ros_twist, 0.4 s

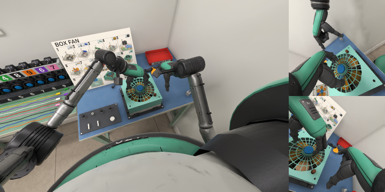R 390 -204 977, 2 2 -100, 100 0 2, 72, tips 15 -12 123, 16 106 124, 6 44 75, -9 40 66, -21 39 60. L 409 -74 955, 0 -1 -100, -8 100 -1, 66, tips 15 -6 124, 23 -87 125, 6 -88 125, -10 -40 66, -21 -39 59. Base. Head -15 59. Camera 74 -18 1421, 48 -13 -86, -26 -97 0

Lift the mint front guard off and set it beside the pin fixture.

right_twist: {linear: {x: 0.000, y: 0.000, z: 0.000}, angular: {x: 0.00, y: 0.00, z: 0.00}}
right_gripper: {position: 0.071}
right_thumb: {thumb_x: 0.000, thumb_y: 0.000, thumb_z: 0.000}
right_index: {index_x: 0.000, index_y: 0.000, index_z: 0.000}
right_middle: {middle_x: 0.000, middle_y: 0.000, middle_z: 0.000}
right_ring: {ring_x: 0.000, ring_y: 0.000, ring_z: 0.000}
right_little: {little_x: 0.000, little_y: 0.000, little_z: 0.000}
left_twist: {linear: {x: 0.002, y: -0.021, z: -0.035}, angular: {x: -0.02, y: -0.01, z: 0.00}}
left_gripper: {position: 0.041}
left_thumb: {thumb_x: 0.000, thumb_y: -0.030, thumb_z: -0.003}
left_index: {index_x: 0.000, index_y: 0.020, index_z: 0.000}
left_middle: {middle_x: 0.000, middle_y: 0.013, middle_z: -0.001}
left_ring: {ring_x: 0.000, ring_y: -0.001, ring_z: -0.002}
left_little: {little_x: 0.000, little_y: 0.000, little_z: -0.002}
cmd_vel: {linear: {x: 0.000, y: 0.000}, angular: {z: 0.000}}
head: {pan: 0.00, tilt: 0.00}
